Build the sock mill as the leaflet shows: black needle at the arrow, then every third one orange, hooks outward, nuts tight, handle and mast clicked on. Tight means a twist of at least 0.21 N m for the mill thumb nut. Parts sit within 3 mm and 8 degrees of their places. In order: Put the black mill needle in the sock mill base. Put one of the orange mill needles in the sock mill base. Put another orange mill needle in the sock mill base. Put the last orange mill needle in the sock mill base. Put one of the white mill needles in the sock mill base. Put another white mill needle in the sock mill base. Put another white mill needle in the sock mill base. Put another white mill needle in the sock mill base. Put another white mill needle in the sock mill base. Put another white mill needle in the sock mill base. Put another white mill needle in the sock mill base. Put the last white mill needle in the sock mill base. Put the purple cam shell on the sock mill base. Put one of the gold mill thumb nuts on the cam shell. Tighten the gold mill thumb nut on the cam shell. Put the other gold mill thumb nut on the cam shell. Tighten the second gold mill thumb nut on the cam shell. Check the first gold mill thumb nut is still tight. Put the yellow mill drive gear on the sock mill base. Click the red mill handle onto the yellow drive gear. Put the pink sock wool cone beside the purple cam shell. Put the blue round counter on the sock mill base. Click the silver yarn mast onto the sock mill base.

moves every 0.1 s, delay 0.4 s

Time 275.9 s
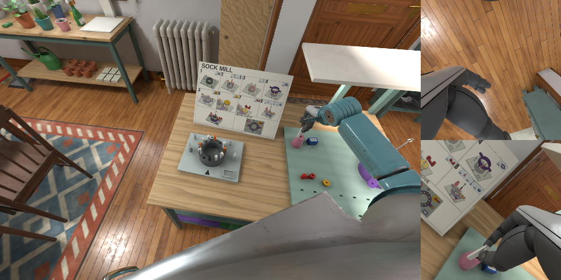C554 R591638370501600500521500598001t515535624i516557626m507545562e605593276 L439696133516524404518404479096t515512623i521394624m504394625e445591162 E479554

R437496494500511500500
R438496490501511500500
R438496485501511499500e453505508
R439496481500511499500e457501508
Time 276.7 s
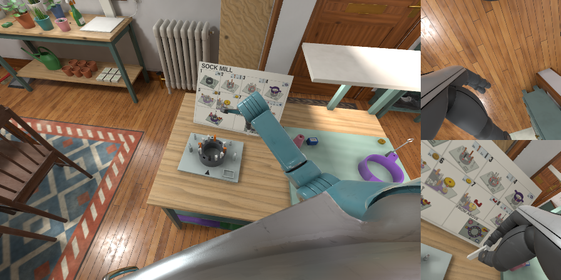C554 R537635369501600502550497587001t515535624i516557626m507545562e566605288 L439696133516524404518404479096t515512623i521394624m504394625e445591162 E479554

R446508476500505500500e471490508
R459517482500503500500e484490512
R479526490e496494509
R493530497e501499503
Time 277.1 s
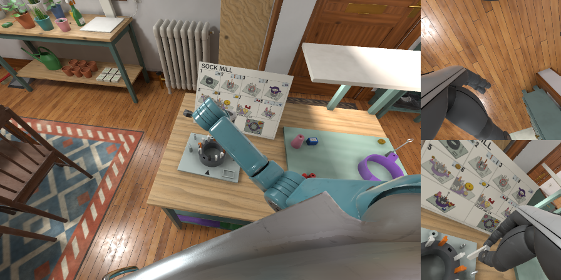C554 R510635356502600503563496578001t515535624i516557626m507545562e544607286 L437698131515524404518404478096t515512623i521394624m504394625e443593160 E479554

R499528499
R500520500
R500509500
R500502500
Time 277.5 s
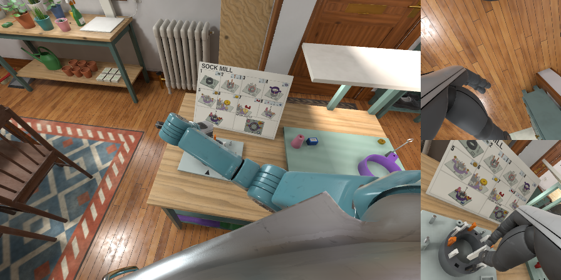C554 R492642349503600503567495574001t515535624i516557626m507545562e536603290 L437698131515524404518404478096t515512623i521394624m504394625e443593160 E479554

hold
hold
R500501500500501500500
R500502500501502499500e500498503
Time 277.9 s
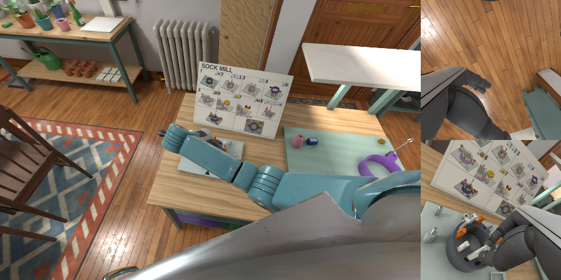C554 R494649351503600503567496574001t515535624i516557626m507545562e538602291 L439696133516524404518404478096t515512623i521394624m504394625e446591162 E479554

R500502499501502499500t502512496e500497505
R500503499501502499500e500498504
R500503499e500499503
R500503500500501500500
R500502501
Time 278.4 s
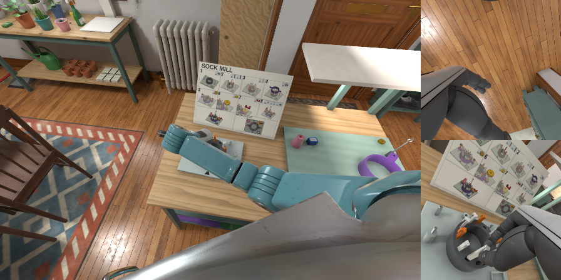C554 R494649351503600503568496573001t515535624i516557626m507545562e537601291 L439696133516524404518404479096t515512623i521394624m504394625e445591162 E479554

R500503500
R500503500
R500503500
R500504500
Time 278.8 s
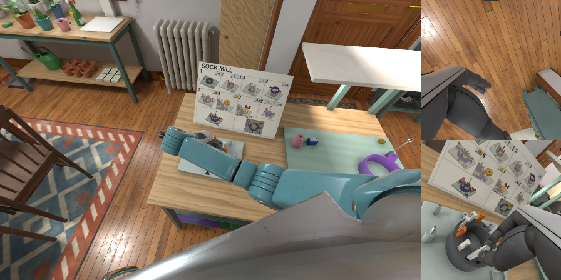C554 R494650350504600504570494572001t516535624i516557626m507545562e538601293 L439696133516524404518404478096t515512623i521394624m504394625e445591162 E479554

R500505500
R500506500
R500506500
R500506500
